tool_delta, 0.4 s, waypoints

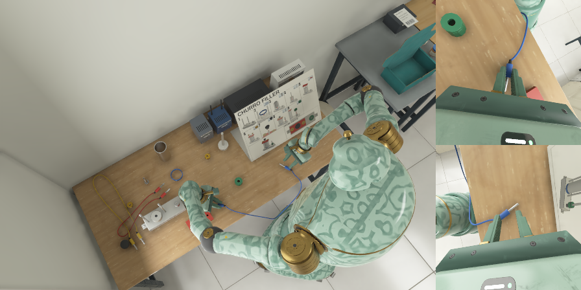R 251 1580 555, -34 91 -22, -55 0 84, 32. L -78 1605 365, 55 83 -9, -15 0 -99, 13. Base. Camera 1624, -5 92 38, 100 5 0

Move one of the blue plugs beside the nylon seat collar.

R499499502 L495499498497500503487 B500500500
